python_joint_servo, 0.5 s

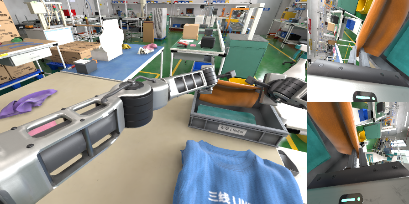R joints 87 25 -99 52 -138 30 -29, 777 -214 153, 90 2 -44, 44 0 90, 9. L joints 83 -9 -89 25 -146 36 -22, 775 2 156, 90 -6 -44, -44 -13 -89, 10. Torso joints 356. Base. Head 20 34. Camera 123 30 447, 77 28 -57, 34 -94 0
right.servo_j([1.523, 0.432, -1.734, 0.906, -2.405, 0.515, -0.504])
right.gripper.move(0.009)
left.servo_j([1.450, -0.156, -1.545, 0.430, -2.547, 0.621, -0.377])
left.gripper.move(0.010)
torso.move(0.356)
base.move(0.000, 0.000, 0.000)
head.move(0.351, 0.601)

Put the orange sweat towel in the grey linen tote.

right.servo_j([1.476, 0.409, -1.730, 0.857, -2.440, 0.485, -0.481])
right.gripper.move(0.006)
left.servo_j([1.408, -0.242, -1.540, 0.250, -2.528, 0.523, -0.425])
left.gripper.move(0.005)
